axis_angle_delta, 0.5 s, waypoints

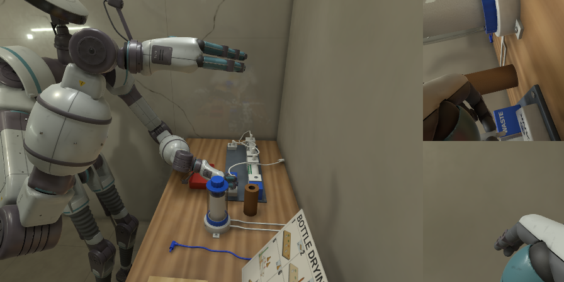R 686 -140 649, 31 93 -21, 95 -32 1, 119, tips 21 -14 152, 30 130 154, 6 130 155. L 658 193 80, 62 69 -37, -76 64 -9, 0, tips 24 -43 134, 28 -70 136, 9 -56 79. Base. Camera 901 -702 724, -33 84 -44, 93 37 -1

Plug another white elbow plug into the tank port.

right position: 0.0 0.0 0.0; thumb: 0.0 0.0 0.0; middle: 0.0 0.0 0.0
left position: 0.0 0.1 -0.1; rotation: 0.92 0.39 -0.04 0.1; thumb: 0.1 -1.0 -0.5; index: 0.1 1.0 -0.5; middle: 0.0 -0.1 -0.2
